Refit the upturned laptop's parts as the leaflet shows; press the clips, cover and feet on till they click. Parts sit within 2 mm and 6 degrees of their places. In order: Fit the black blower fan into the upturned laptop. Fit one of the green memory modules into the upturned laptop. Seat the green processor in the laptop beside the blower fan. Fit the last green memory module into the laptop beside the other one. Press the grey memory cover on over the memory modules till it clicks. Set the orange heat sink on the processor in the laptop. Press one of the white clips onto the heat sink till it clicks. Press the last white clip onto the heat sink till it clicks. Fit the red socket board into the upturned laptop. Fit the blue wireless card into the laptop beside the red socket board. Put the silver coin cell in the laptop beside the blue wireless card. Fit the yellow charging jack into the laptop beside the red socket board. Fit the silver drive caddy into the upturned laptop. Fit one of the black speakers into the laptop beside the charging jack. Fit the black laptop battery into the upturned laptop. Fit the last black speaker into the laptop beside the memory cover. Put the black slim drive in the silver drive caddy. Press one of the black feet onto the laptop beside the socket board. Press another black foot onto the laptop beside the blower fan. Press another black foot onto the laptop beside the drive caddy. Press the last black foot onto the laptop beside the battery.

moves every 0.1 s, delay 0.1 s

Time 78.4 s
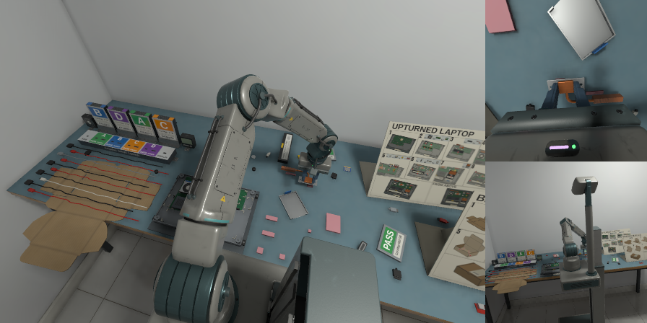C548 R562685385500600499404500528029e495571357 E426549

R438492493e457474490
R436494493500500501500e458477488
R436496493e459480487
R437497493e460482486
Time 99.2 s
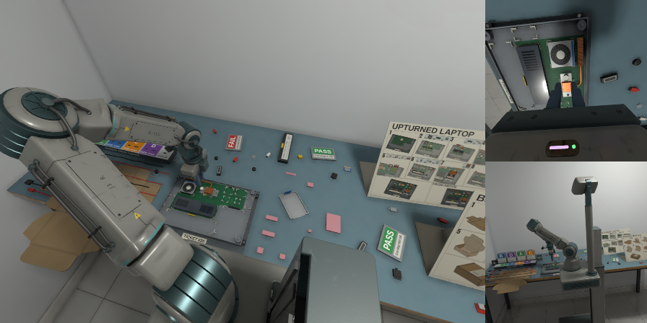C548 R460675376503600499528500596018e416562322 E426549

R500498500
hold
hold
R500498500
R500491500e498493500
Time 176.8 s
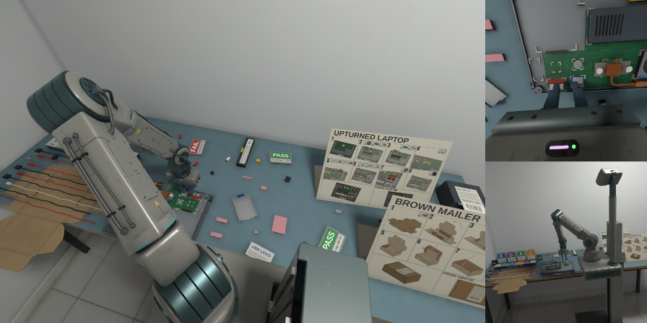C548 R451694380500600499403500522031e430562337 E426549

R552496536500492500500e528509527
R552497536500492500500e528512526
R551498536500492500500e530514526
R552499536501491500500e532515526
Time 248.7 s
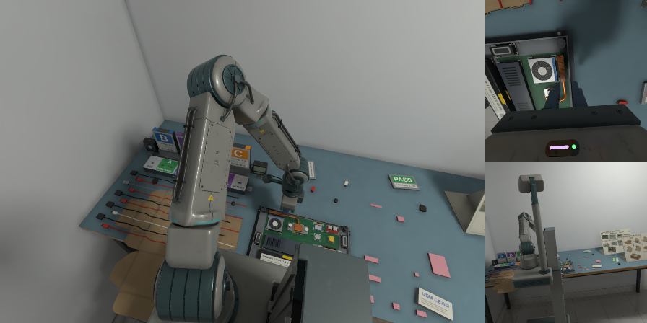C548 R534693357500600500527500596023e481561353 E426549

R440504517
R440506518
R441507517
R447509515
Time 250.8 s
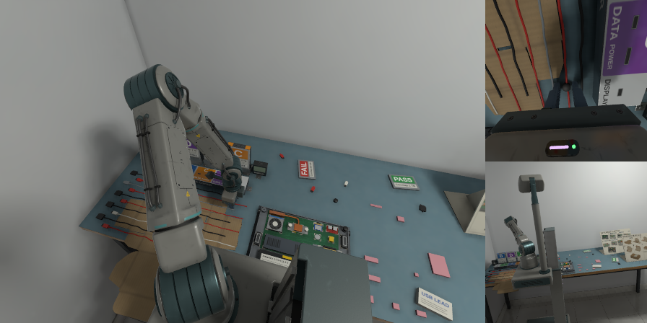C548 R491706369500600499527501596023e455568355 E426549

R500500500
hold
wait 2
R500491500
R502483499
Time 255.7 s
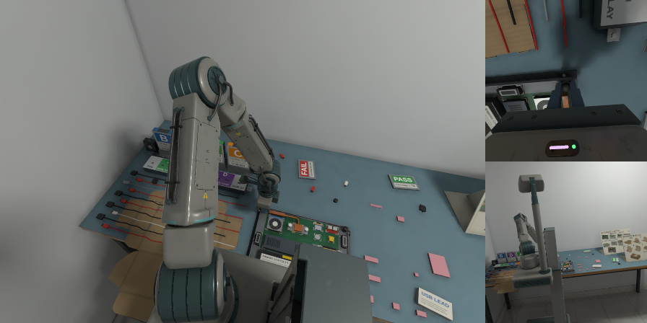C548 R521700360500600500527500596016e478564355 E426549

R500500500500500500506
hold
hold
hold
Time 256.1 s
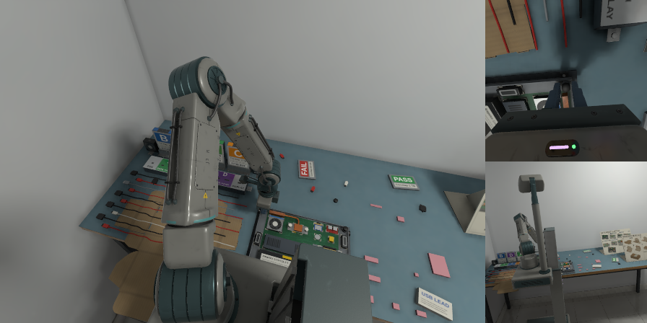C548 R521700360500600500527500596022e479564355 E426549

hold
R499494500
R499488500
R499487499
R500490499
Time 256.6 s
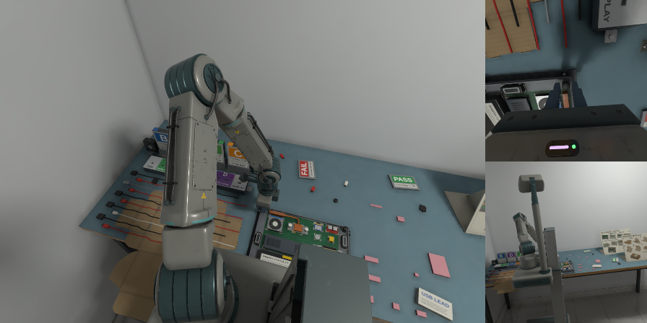C548 R521696359500600500527500596022e477561353 E426549

R500495500
hold
hold
hold
B504500499
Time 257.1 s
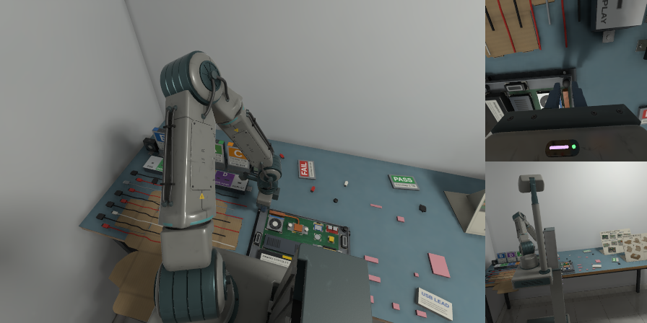C548 R521695360500600500528500596022e476561353 E426549

B515500494
B530500488
B544499483
B553499481
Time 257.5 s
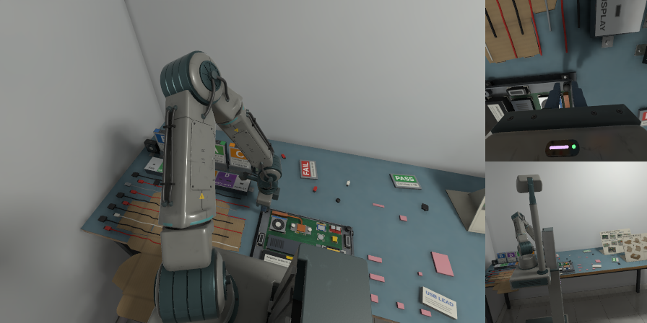C548 R521695360500600500527500596022e474561354 E426549

B555499480
B552499482
B543499484
B530500490
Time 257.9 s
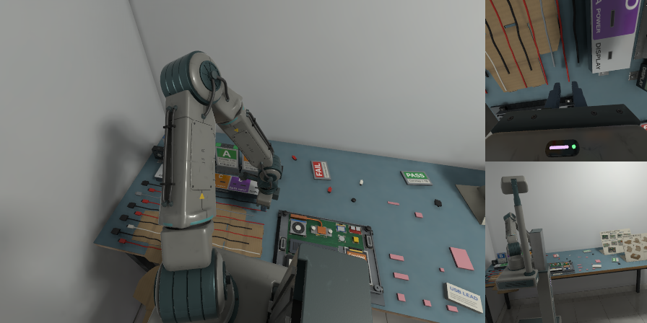C548 R521695360500600500527500596022e475561353 E426549

B513500496
hold
hold
hold
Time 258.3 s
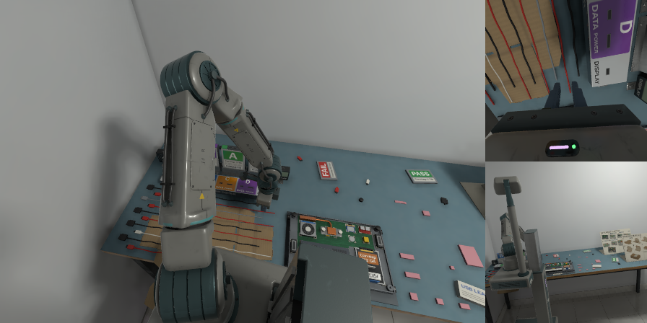C548 R521695360500600500528500596022e476561353 E426549

hold
hold
hold
R500493500
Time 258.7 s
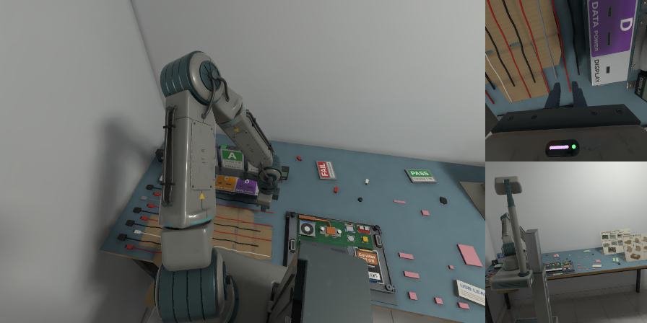C548 R521695360500600500527500596022e476561353 E426549

R499483501
R497468504
R495456508
R492449516
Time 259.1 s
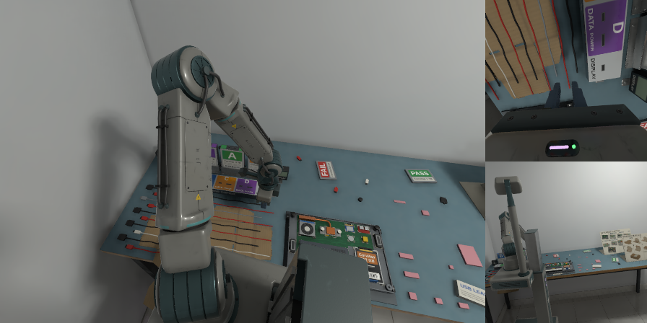C548 R520682362500600500527500596022e469553346 E426549

R487448524
R481456535499499500500
R477467544499499500509
R473482551500499500500
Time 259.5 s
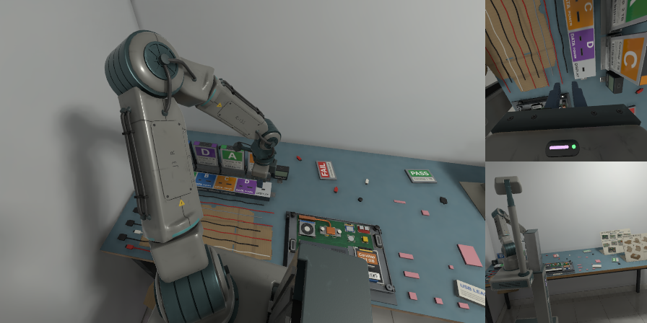C548 R514664373500600500527500596022e457548338 E426549

R471493555500498500500
R470499556500498500500
R470501556500498500500
R470500556501498501500
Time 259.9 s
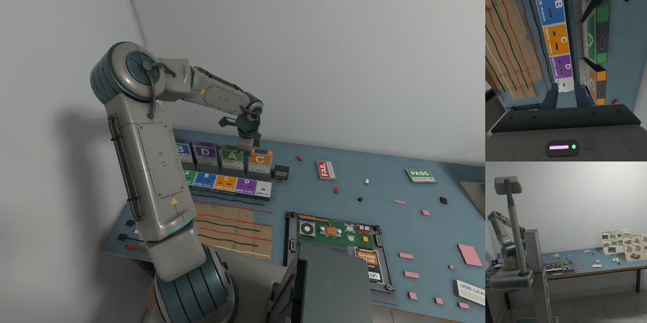C548 R502661397500600499524501597031e450557344 E426549

R470500556501498501500e491529519
R471500556501498500500
R470501556501498500500
R472504555501498500500
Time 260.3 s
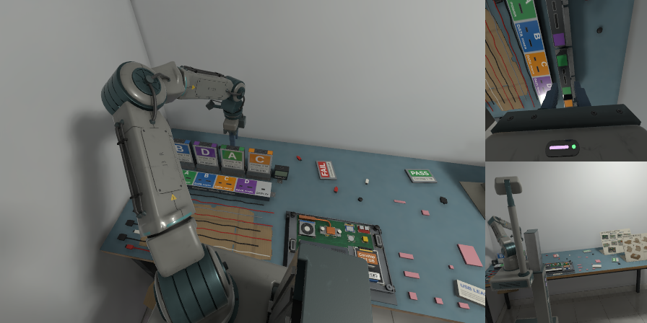C548 R489661421500600499521501598031e447570353 E426549

R473511552
R476526546500499501500
R480541539501499501500
R486552530501499500500
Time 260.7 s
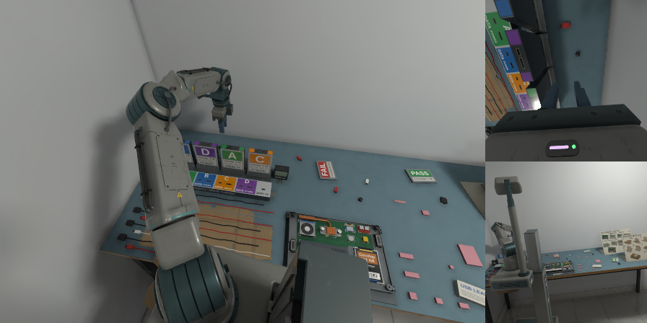C548 R477669442500600499519501598031e452589363 E426549

R489557522
R493555514
R497548509
R499535504501500501500
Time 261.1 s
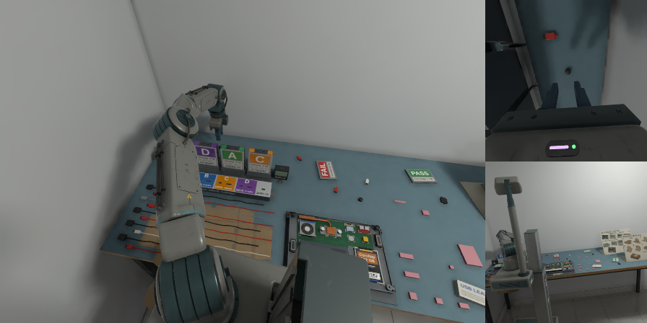C548 R472692450500600499519501598031e457609369 E426549

R500523501
R500511501
hold
hold
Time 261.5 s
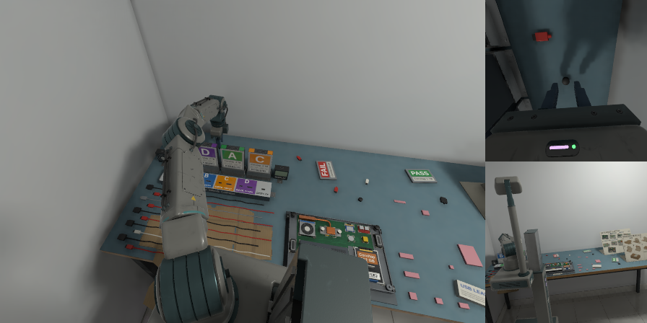C548 R472701451499600499519501598031e459614369 E426549

hold
hold
R499507499
R499513498
R499514499
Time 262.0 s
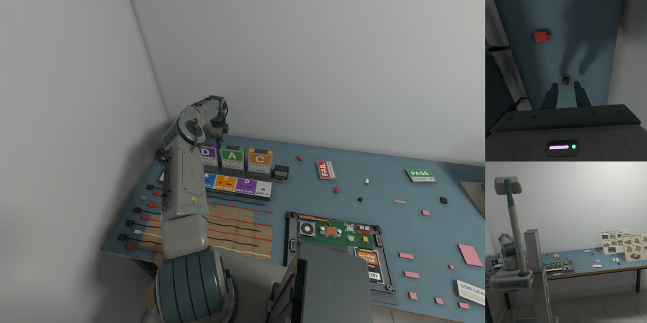C548 R472704451499600499519501598031e459615369 E426549

R500510500
R500506500
hold
hold
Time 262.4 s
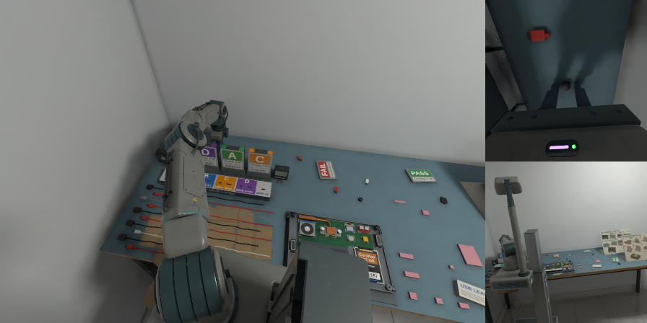C548 R472707451499600499519501598031e459617370 E426549

R500500500500499500469
hold
hold
hold
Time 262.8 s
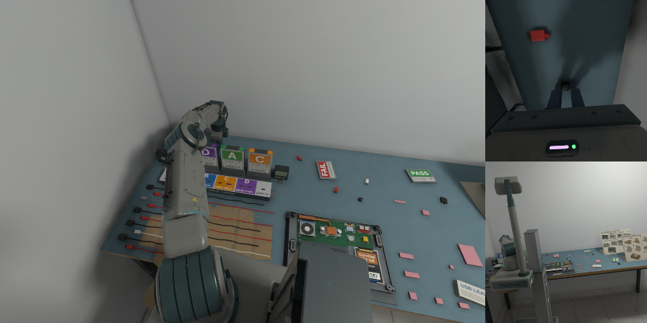C548 R472707451499600499518501598016e459618370 E426549

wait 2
R500492499
R500481499
R500466499e490477496
R500454497
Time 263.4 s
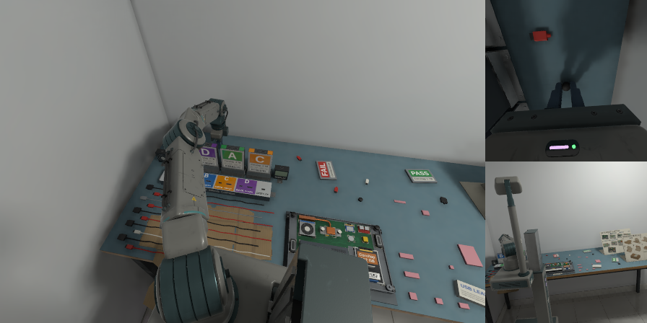C548 R472701451499600499518501598016e457612369 E426549

R499446493500498499500
R499444487500495499500
R498445480500492500500
R498449473499488500500
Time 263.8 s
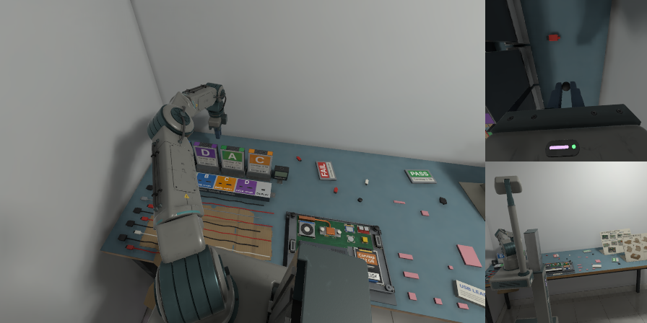C548 R472679447500600500513500599016e450592364 E426549

R498456465499481500500
R497466457500475499500
R497481453500470499500e484456467
R496493452499467499500
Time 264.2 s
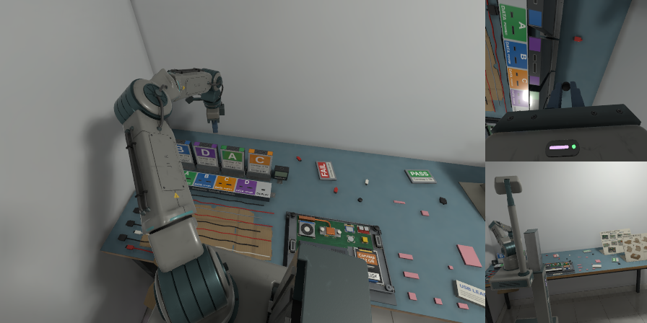C548 R470662431500600501482499598016e443570351 E426549

R497500453499466499500
R497500453499466500500
R496501451499466500500
R496501451499467500500
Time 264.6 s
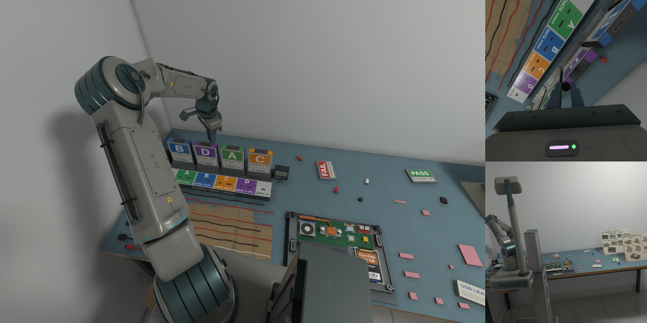C548 R469660407500600500431499573016e443554338 E426549

R496501453500471499500
R497501457500477499500
R497502468499485500500
R498502481499493500500
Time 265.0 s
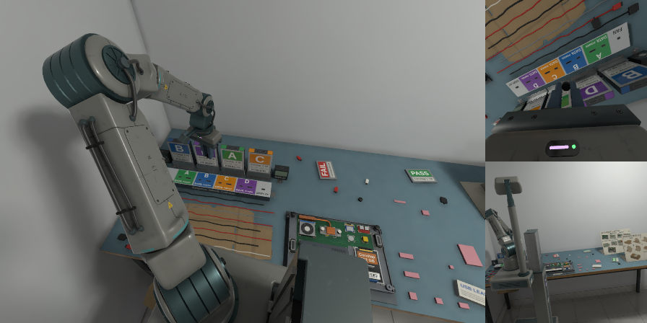C548 R468661390500600501411500546016e447543327 E426549

R499502492499497500500
R500501498500499500500
R500500500
hold
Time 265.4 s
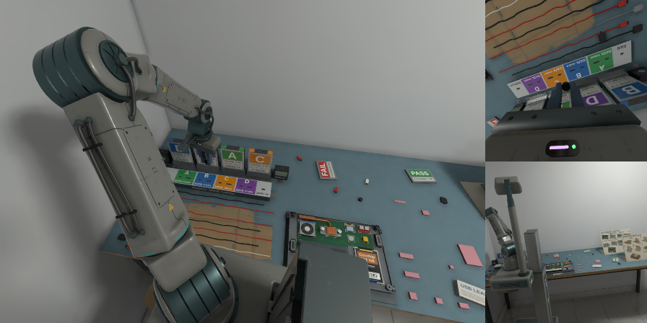C548 R467661387500600500409500542016e447542326 E426549

hold
B497500500
B491500501
B485500501
B480500502
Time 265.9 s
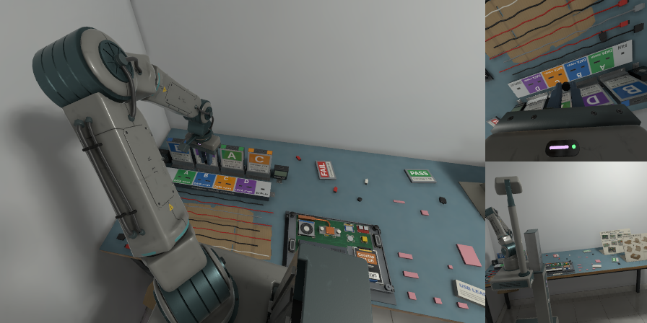C548 R467661387500600500409500542016e447542326 E426549

B474500503
B468500504
B463500504
B458500505
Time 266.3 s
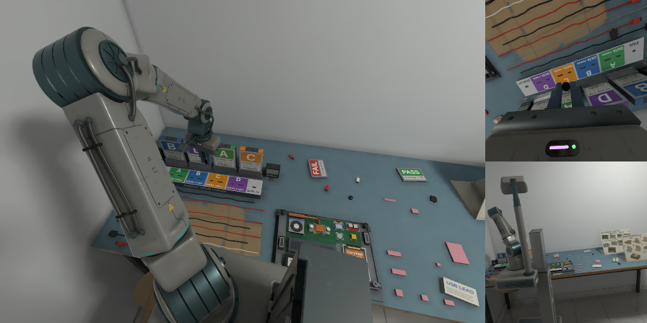C548 R467661387500600500409500542016e449542325 E426549

B453500505
B449500505
B445500505
B441499506
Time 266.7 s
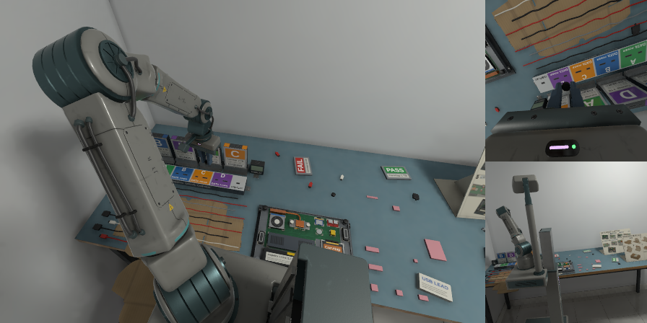C548 R467661387500600500409500542016e450542325 E426549

B437499506
B434499505
B432500504
B430500505
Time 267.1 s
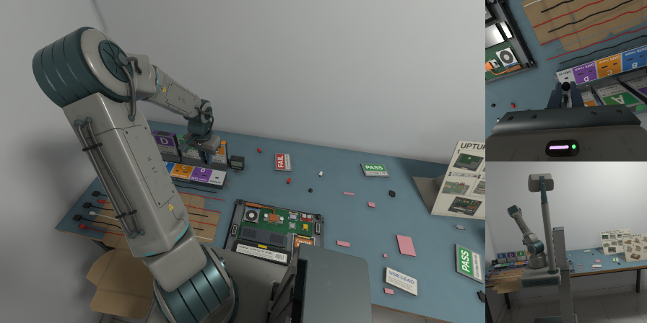C548 R467661387500600500409500542016e451542325 E426549

B428500506
B427499507
B427499507
R500500500 B426499506
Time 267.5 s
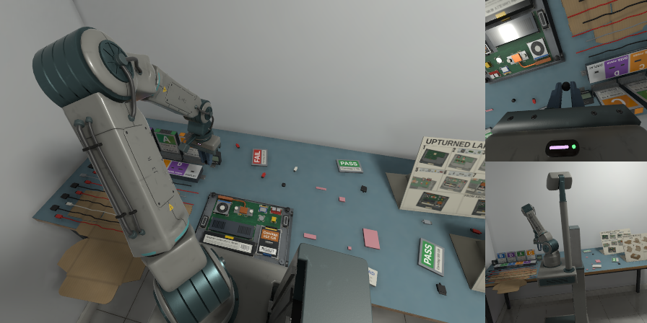C548 R467661387500600500409500542016e451542325 E426549

B426500505
B428500505
B429500506
B431499507
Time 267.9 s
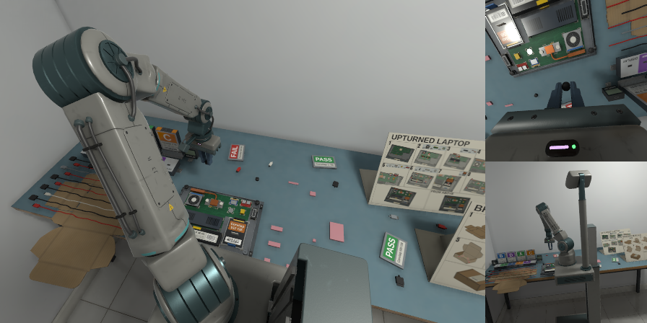C548 R467661387500600500409500542016e450542325 E426549

B433499507
B436499505
B439500503
B442500503
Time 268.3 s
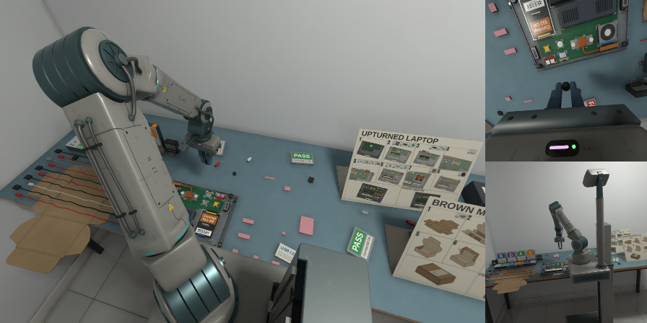C548 R467661387500600500409500542016e447542326 E426549

B446500504
B451500505
B455500505
B460500504
